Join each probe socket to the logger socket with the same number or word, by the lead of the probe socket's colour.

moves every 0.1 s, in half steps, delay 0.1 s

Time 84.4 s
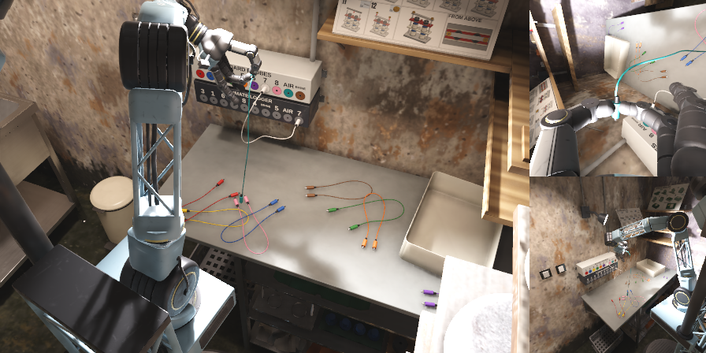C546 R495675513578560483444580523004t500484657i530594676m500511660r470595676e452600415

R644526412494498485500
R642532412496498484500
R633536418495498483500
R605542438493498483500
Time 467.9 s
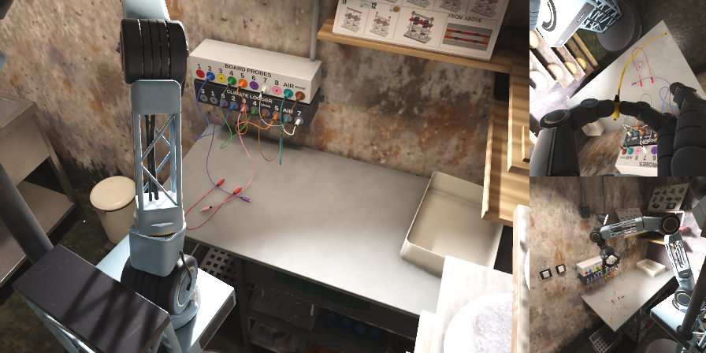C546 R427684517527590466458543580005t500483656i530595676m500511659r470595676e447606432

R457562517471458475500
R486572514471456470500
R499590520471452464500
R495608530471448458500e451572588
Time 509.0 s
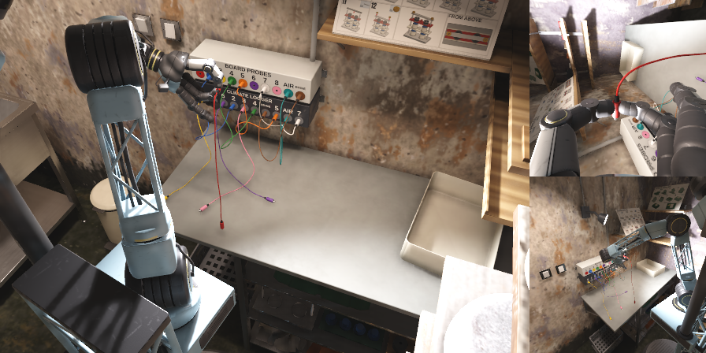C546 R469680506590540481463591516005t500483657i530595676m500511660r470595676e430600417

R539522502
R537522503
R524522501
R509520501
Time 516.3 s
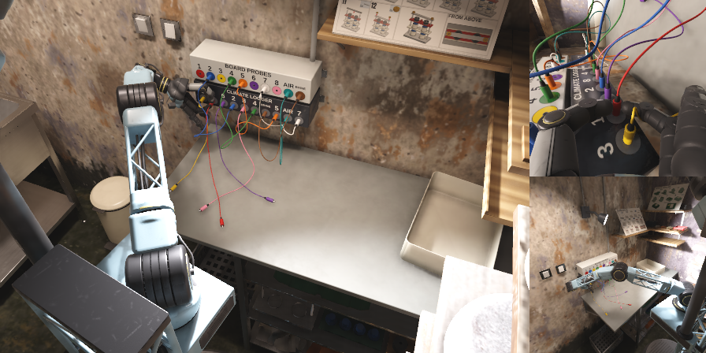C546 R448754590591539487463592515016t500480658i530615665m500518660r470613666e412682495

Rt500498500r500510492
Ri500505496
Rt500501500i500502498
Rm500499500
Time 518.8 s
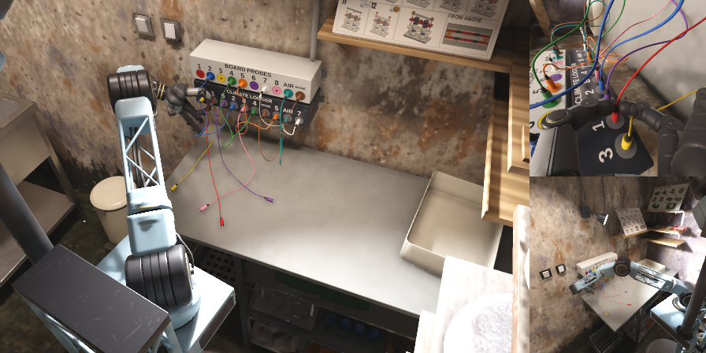C546 R447754586593538500463592515005t500483658i530625657m500511661r470625657e410669490

Rt500504498i500499501m500493496r500498501
Rt500512493i500494505m500482488r500495504
Rt500519488i500493506m500473479r500493506
Rt500520487i500493506m500471478r500492506
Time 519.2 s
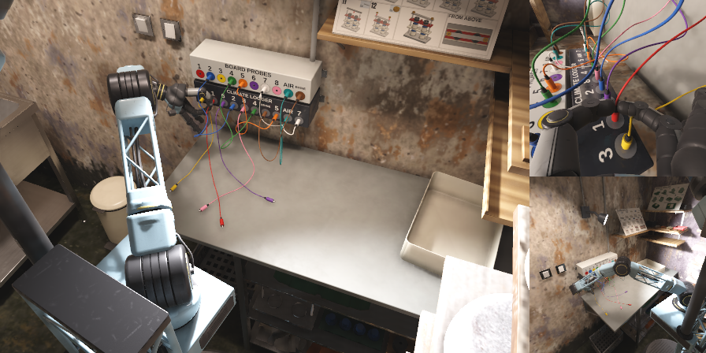C546 R447754586593538500463592515001t500485658i530622659m500509660r470622659e410669490

Ri500492506r500492506
Ri500492506r500492506
Ri500492506r500492505
Ri500492505r500492505
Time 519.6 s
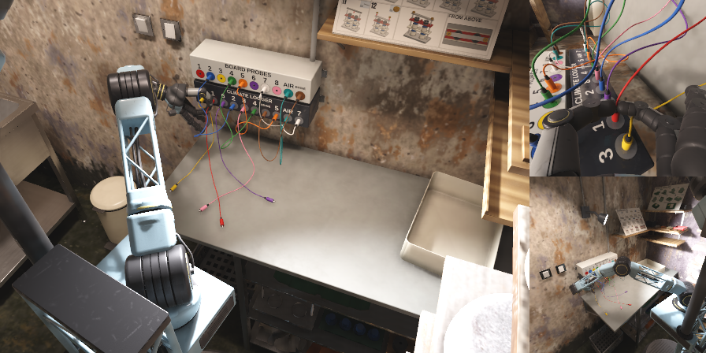C546 R447754586593538500463592515000t500486657i530613667m500509660r470613666e410669490

Ri500492505r500492505
Rr500492505
Ri500493504r500492505
R499500503r500491504
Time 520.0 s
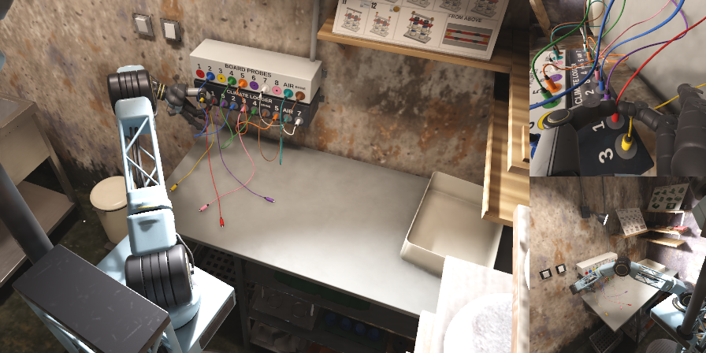C546 R447754586593538500463592515000t500486657i530605672m500509660r470603672e410669490

hold
Ri500497501r500495502
hold
Ri500498501
R499498503i500496501
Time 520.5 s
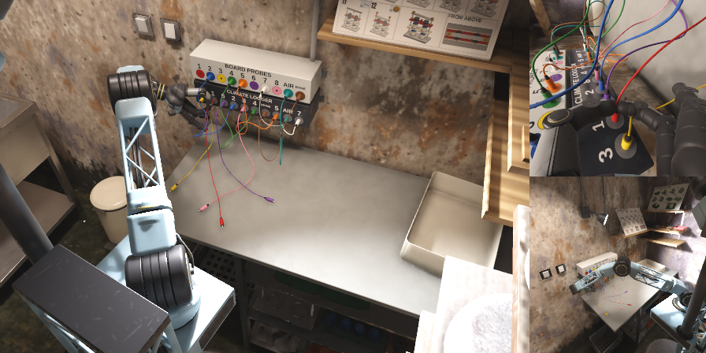C546 R447754586593538500463592515000t500486657i530598675m500509660r470595676e410669490

R500496504
R500496506
R502498510
R503498514
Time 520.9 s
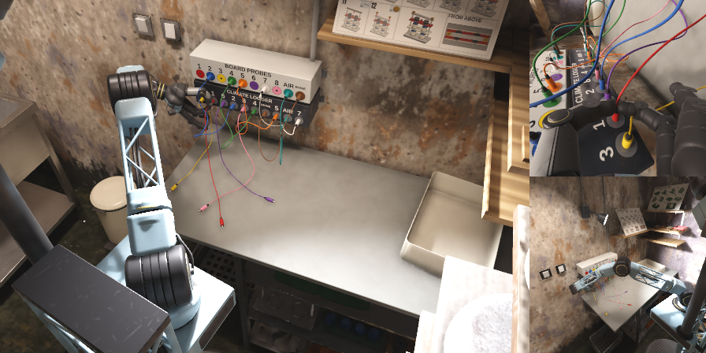C546 R447754587593538500462591515000t500486657i530594676m500509660r470595676e410669490

R503498514
R504498516
R505498517
R506498521
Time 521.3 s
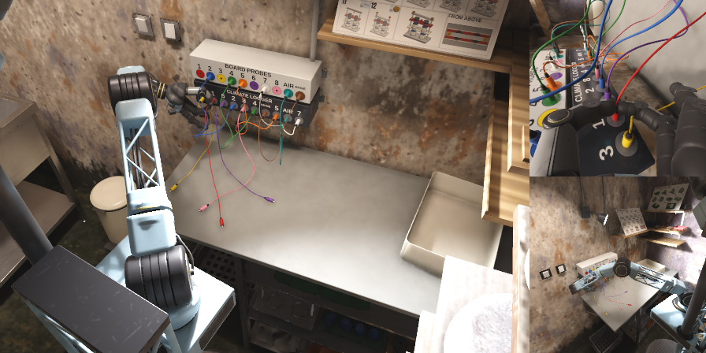C546 R447754587593538500463592515000t500486657i530594676m500509660r470595676e410671491

R508498525
R508498527
hold
hold
R503498514
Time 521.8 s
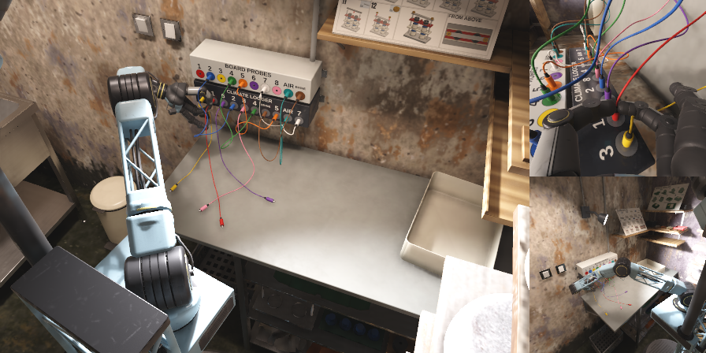C546 R447754587593538500463592515000t500486657i530594676m500509660r470595676e410671491

R499500503t500518488
R498500501t500512492i500508497m500480486r500508496
Rt500500497i500516491m500499495r500517491
Rt500491501i500522487m500512500r500523487
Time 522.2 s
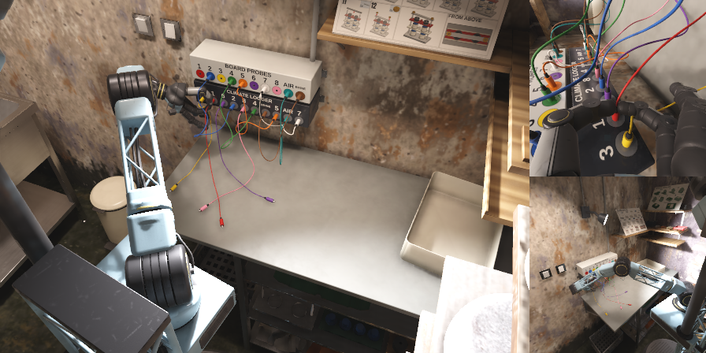C546 R447754587593538500463592515000t500486657i530596675m500509660r470596676e410669490

Rt500489501m500514500r500517489
Rt500489502i500513491m500515502r500515489
Rt500494501i500510493m500511501r500506495
Rt500498500i500508494m500503500r500509492
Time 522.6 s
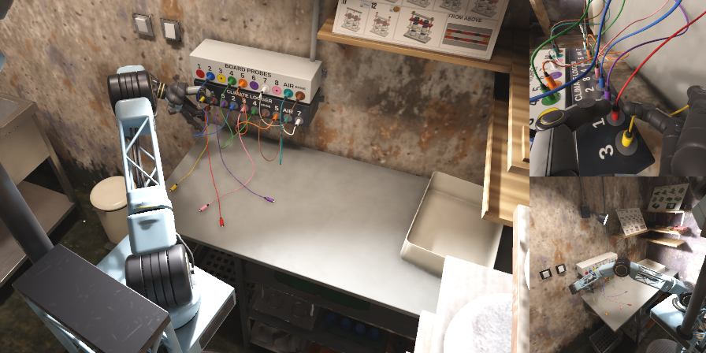C546 R447754588593538500462592515021t500477658i530617663m500521660r470617664e410670491

Rm500499500r500505496
Rm500497500r500503497
hold
hold
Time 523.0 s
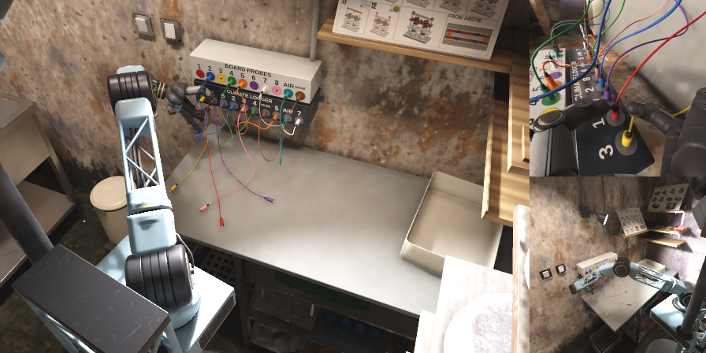C546 R447754588593538500463592515026t500475658i530625657m500524660r470623658e410670490

R483494489
R463488478
R444484451
R436482424m500499500
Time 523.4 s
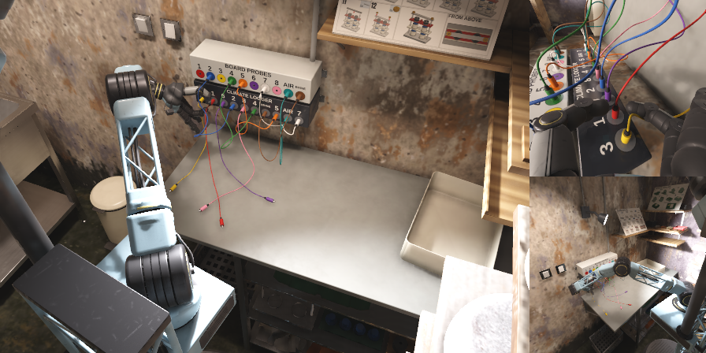C546 R444753586593538500463592515025t500475658i530625657m500523660r470624657e408668489

R431476405e476430456
R426470394
R434468386
R444470378
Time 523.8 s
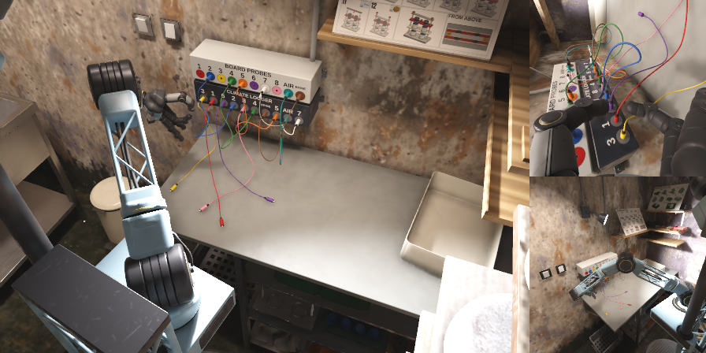C546 R430748568593538501463592515025t500475658i530625657m500523660r470624657e403654480

R469474370498504501500
R493484372500512504500
R515506395504536516500
R528526423506562528500
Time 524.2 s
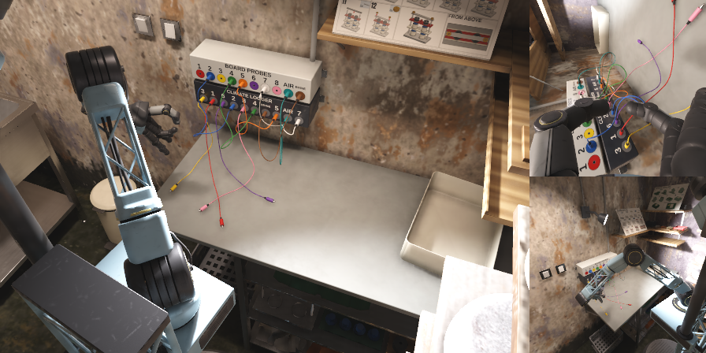C546 R422743541592538499462591516025t500475658i530625657m500523660r470624657e401638467

R536538443510574531500
R537536447513574529500
R537534445517572528500
R537536447521572526500
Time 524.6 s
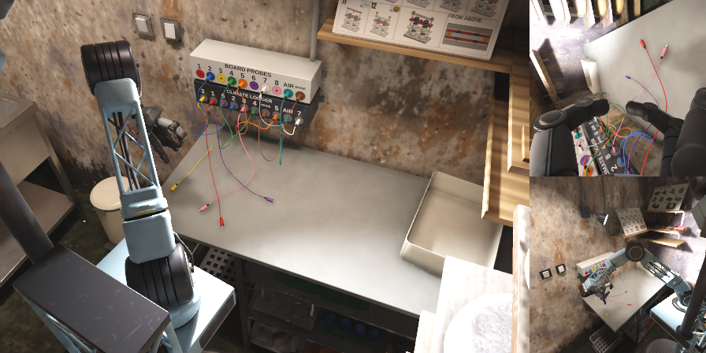C546 R428750526575556465459581541025t500475658i530624657m500523660r470624657e411636469

R541536450524574523500
R539534451527574520500
R539534452529572514500
R541536456530572512500
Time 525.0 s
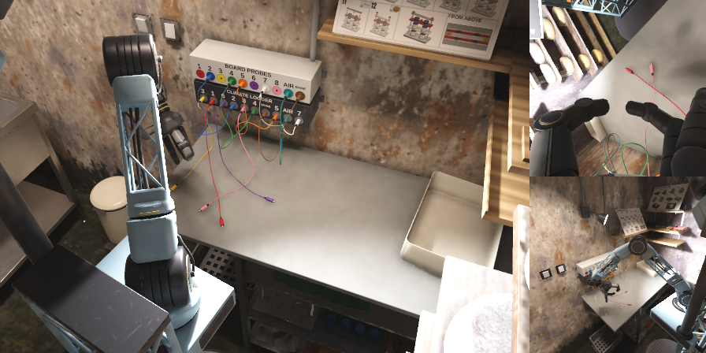C546 R434758515542573446476566571025t500475658i530624657m500523660r470624657e425631467

R540536459531572509500
R540534459532572505500
R540534459532570500500
R540534459533570496500
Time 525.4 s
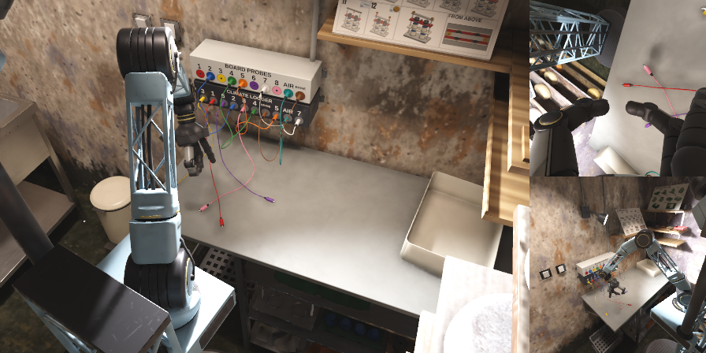C546 R442766506511586450514548586025t500475658i530624657m500522660r470624657e437623459

R539534461531570492500
R539534461530568488500
R539536461526568485500
R538536459526568484500
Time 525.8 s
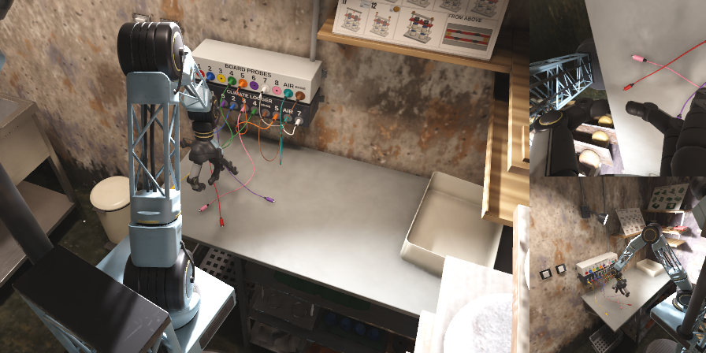C546 R449773498496595469559527576025t500475658i530624657m500522660r470624657e442615449

R537536462524570480500
R535534463521568477500
R529534469515556479500
R521534477511542483500
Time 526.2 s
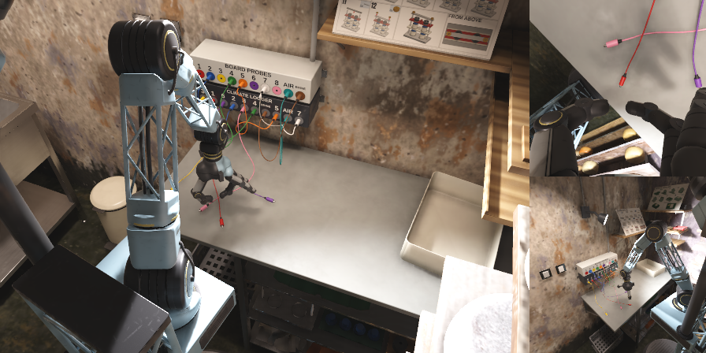C546 R457781490499599488592506539025t500475658i530624657m500522660r470624657e439612444

R512536487505522490500
R502536495
R500524500
hold
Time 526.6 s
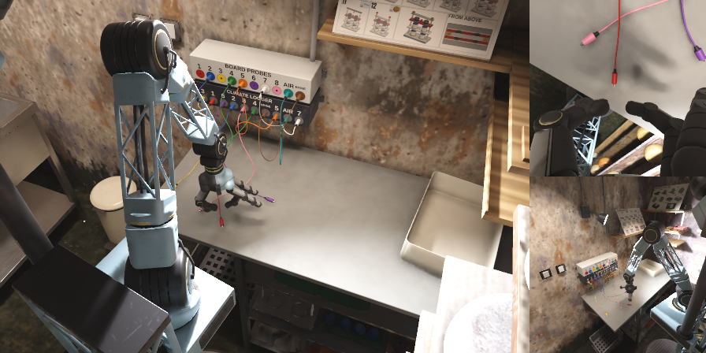C546 R460788487505600492598497521025t500475658i530624657m500522660r470624657e436614448

R500500500502500499500
hold
R500500500500500500500
R500502500
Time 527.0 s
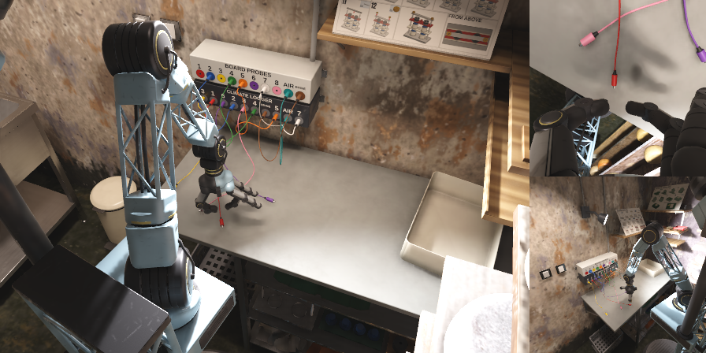C546 R460790487505600493598496521025t500475658i530624657m500522660r470624657e435615449

R498516505504502500500
R494536511507502502500
R492556514510502503500
R493568516510502505500
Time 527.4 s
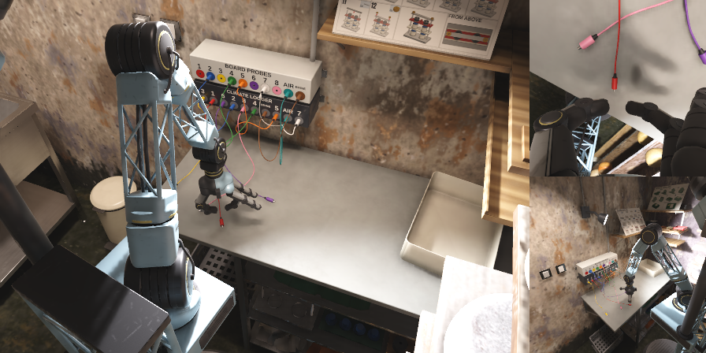C546 R459793488505600495598496520025t500475658i530624657m500522660r470624657e437617452

R495568510508502503500
R498560505
R498546501
R499532498
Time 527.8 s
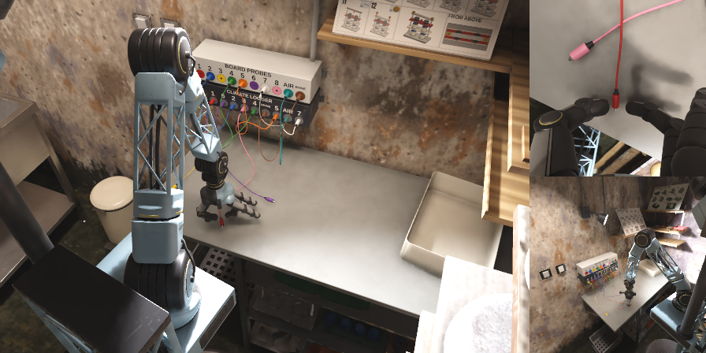C546 R458807491503600499598497519025t500475658i530624657m500522660r470624657e443626462

R500522500
R500516500502500499500
R500508500
Rt500501501m500498500
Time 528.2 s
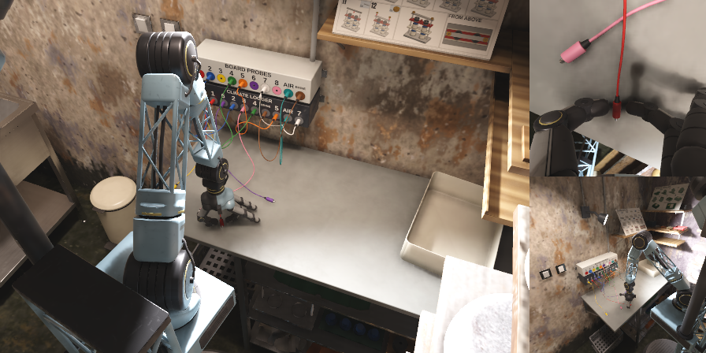C546 R458812490503600500598497519024t500475657i530624657m500522660r470624657e445630466

Rt500504501m500495500
hold
Rm500495500
Rt500503501m500495500
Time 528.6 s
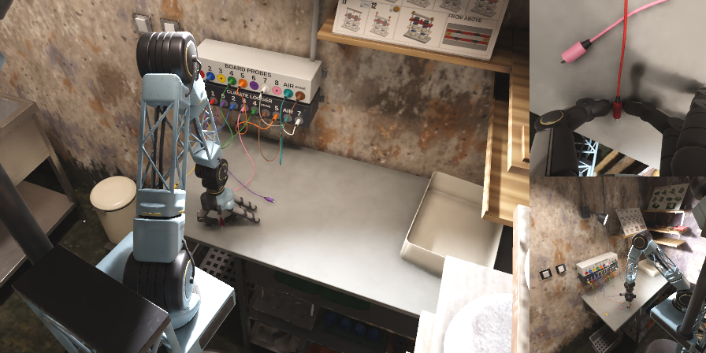C546 R458812490503600500598497519018t500478657i530624657m500519660r470624657e445630466

Rm500495500
Rt500503501m500495500
Rt500503501m500495500
Rt500499501m500499500
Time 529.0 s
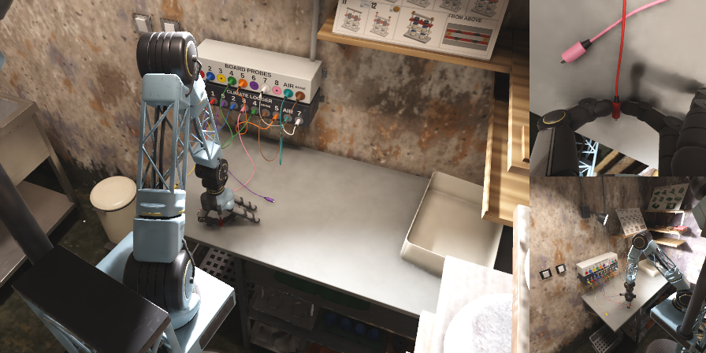C546 R458812490503600500598497519011t500480657i530624657m500514660r470624657e445630466

Rt500505497i500498502m500489494r500497503
Rt500512493i500495505m500479486r500493506
Rt500517490i500491508m500473480
Ri500491507m500475482r500492506
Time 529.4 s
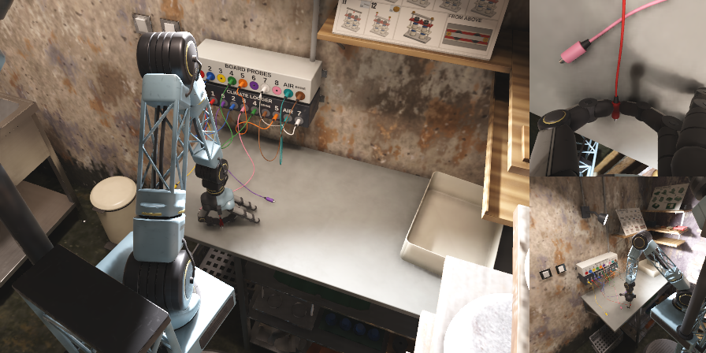C546 R458812490503600500598497519006t500481656i530623659m500511659r470622659e445630467

R502502499t500517491i500492506m500473482r500492506
Ri500492506r500492506
Ri500492506r500492506
Ri500492506r500492505
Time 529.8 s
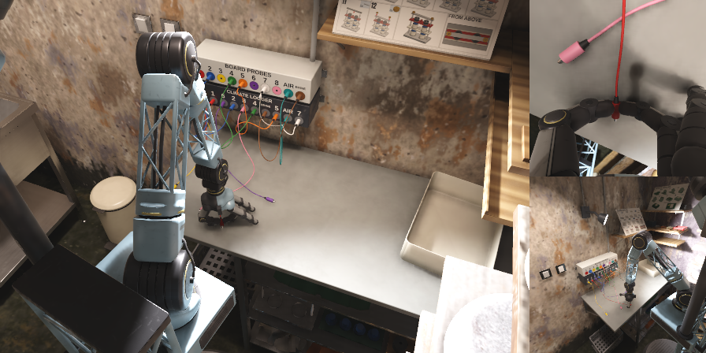C546 R458812491504600500598496519005t500483656i530616664m500511659r470616664e445630467

Ri500492505r500492505
R497494499
R497482499i500494504m500473481r500492505
R497464499i500492505r500492505
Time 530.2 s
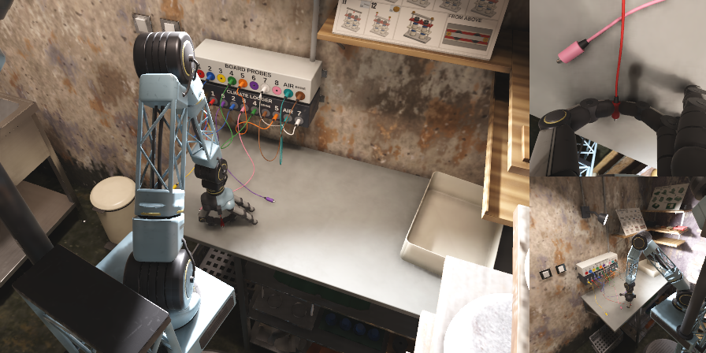C546 R459812491505600501598495519005t500483656i530612668m500511659r470612667e443630466

R498448501499496503500i500492505r500492505
R488428507496480501500i500494503r500492505
R476416516493460503500i500496502r500492504
R463406525491442499500
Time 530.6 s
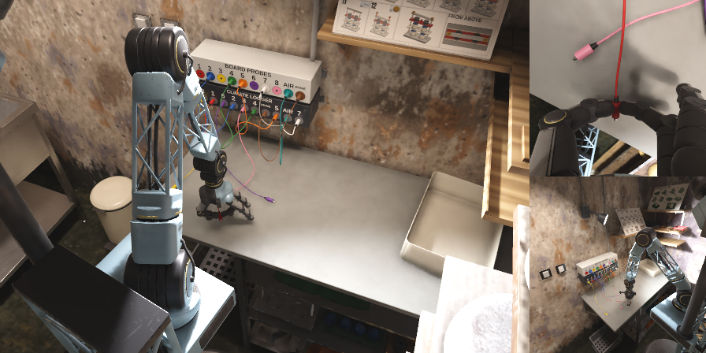C546 R457801491503600500597497524005t500483656i530603673m500511659r470602673e441622458

R458404529490430497500i500496502r500498501
R453400533492426495500r500497501
R454398537493426494500
R458400542500426494500
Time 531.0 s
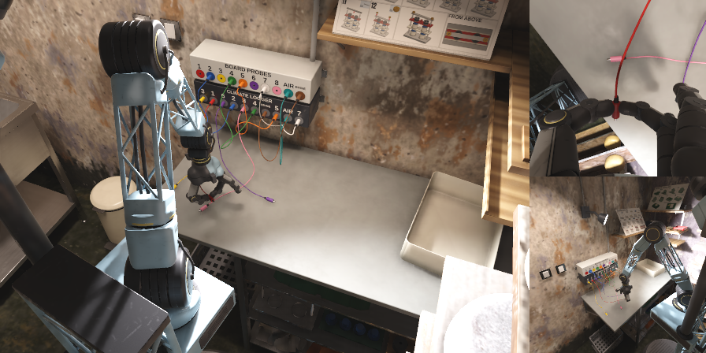C546 R449782497506600496575498566005t500483656i530599675m500511659r470597676e434612443

R461402548504426494500
R464406557509426496500i500498500
R467410564512426498500
R470414572514428499500
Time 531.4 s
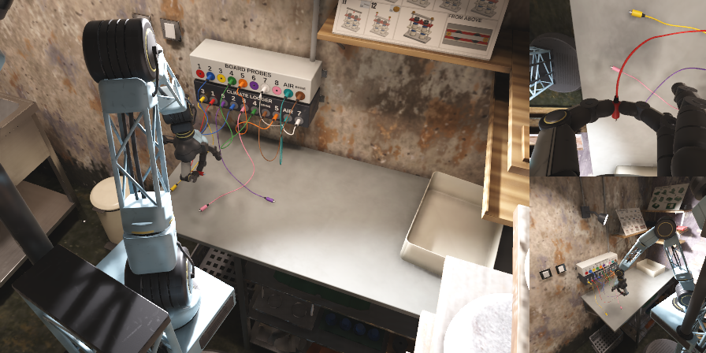C546 R441761507510599503531494595005t500483656i530597676m500511659r470594677e434604429

R472418577518430502500i500499501
R477426578519436505500
R480432574520440507500
R481442567521446509500
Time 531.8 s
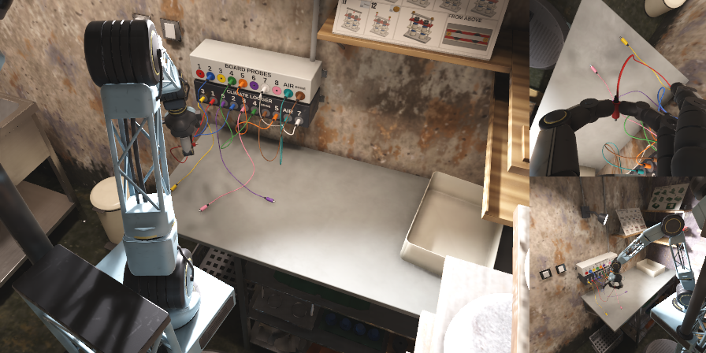C546 R435744523504598519481482597005t500483656i530596676m500511659r470594677e438601422

R483452562522454513500
R486458559523458515500
R489462554523464515500
R488470547524470517500
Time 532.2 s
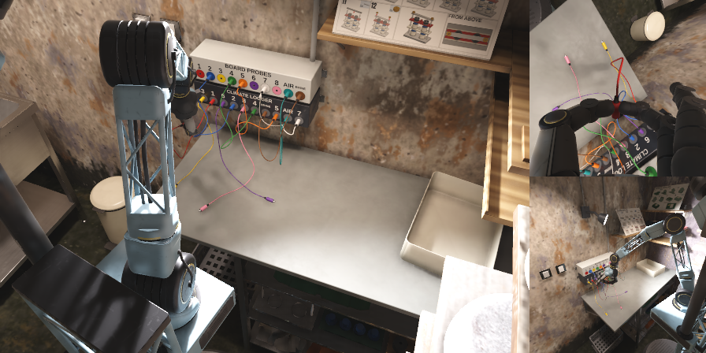C546 R431733537488594532450467580005t500483656i530595677m500511659r470594677e445601420

R489476543524472518500e542506507
R491476542525474520500e540508510
R492478540523476521500e546512514
R492484535524478523500e555516519
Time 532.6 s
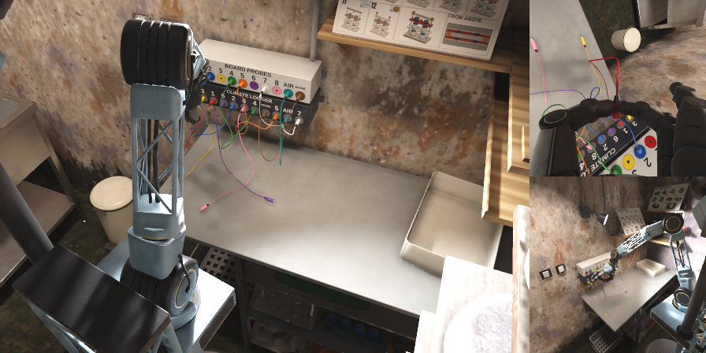C546 R428726547470585542440448561005t500483656i530595677m500511659r470594676e453602422

R492486535523478525500e556520523
R492486535523478525500e567526528
R492486540525478531500e585538538
R493484543527476537500e591550551
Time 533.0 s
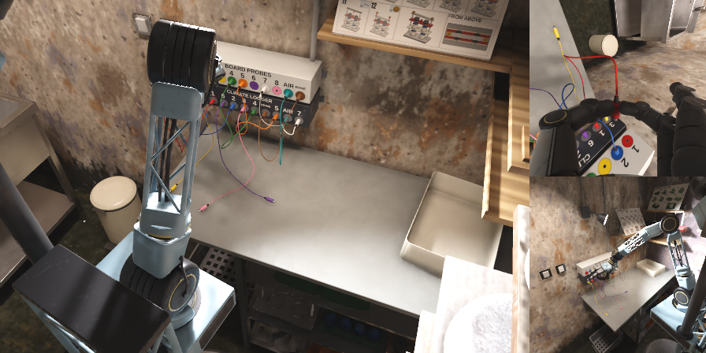C546 R425722554450572548441431541005t500483656i530595677m500511659r470594676e464606426

R500490554525476537500e579560566
R514510574516484524500e563568579
R527530590507494512500e548570584
R533532586e531562574
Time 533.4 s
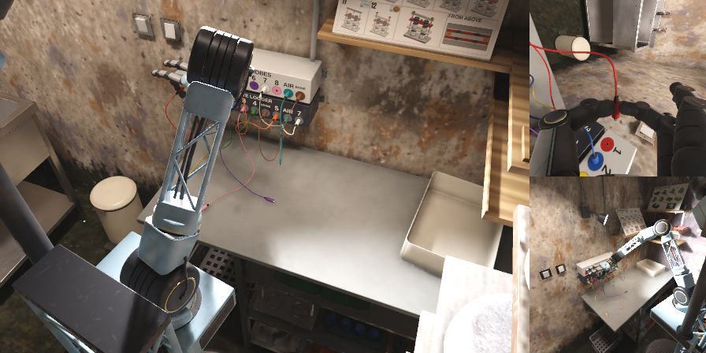C546 R424720566429551549452415520005t500483656i530595677m500511659r470594676e479617438

R532524571501500502500
R522512551
R516506537t500518490m500472480
R508502520
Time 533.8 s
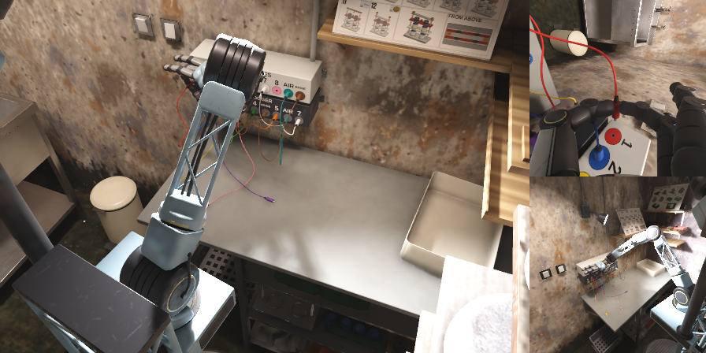C546 R430725581427549548454413519005t500483656i530595677m500511659r470594676e484628451

hold
hold
hold
hold
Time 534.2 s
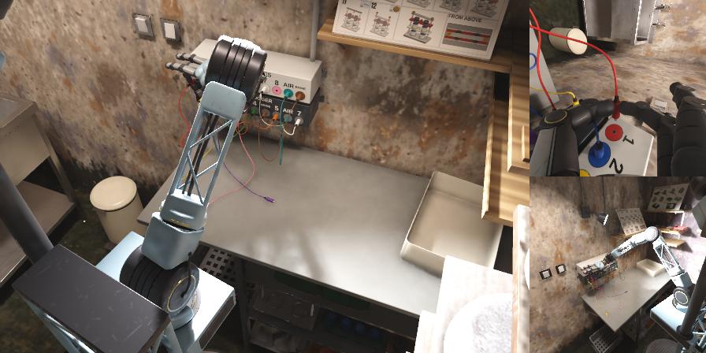C546 R431725584428549548454413519004t500483657i530595677m500511660r470594676e484629453

R501500497
hold
R502500499
R502500499
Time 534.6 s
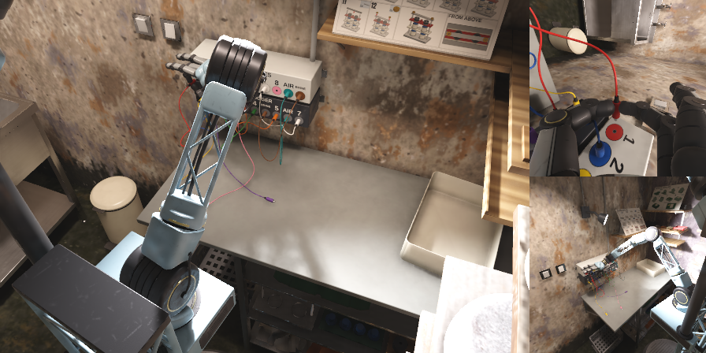C546 R431725584428549549454413519004t500483657i530595677m500511660r470594676e484629452

hold
hold
R507498512
R513500527502502499500
R516500535
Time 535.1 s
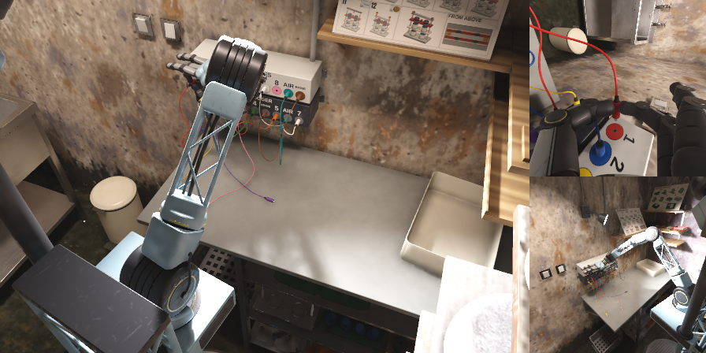C546 R432725585428549549454413519004t500483657i530595677m500511660r470594676e484629453

R513500529
R509498522
R502502516
R499504513
